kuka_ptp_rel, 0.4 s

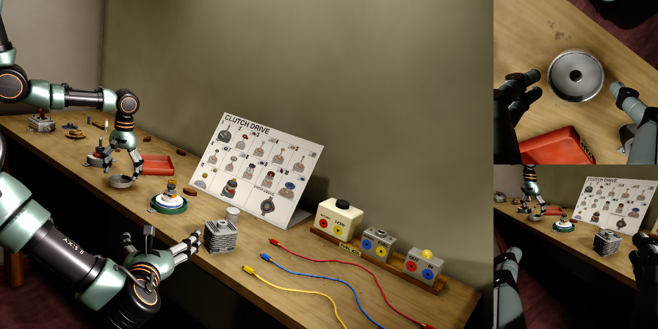R joints -4 32 51 -49 84 135, 407 -322 137, 49 87 -7, 87 -48 14, 126, tips 0 -75 146, 12 74 147, -12 74 147. L joints 7 1 82 1 -89 -39, 456 241 49, 0 0 -100, -78 62 0, 81, tips 0 50 146, 12 -49 147, -12 -49 147. Torso joints 945. Base. Camera 131 -1049 599, 49 80 -33, 87 -46 17

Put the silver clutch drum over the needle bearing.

R: PTP_REL {A1 0.06, A2 -0.02, A3 -0.05, A4 -0.04, A5 0.01, A6 0.01}
L: PTP_REL {A1 0.48, A2 -0.13, A3 -4.27, A4 -0.12, A5 3.77, A6 -0.02}
L: GRIP(81.8)
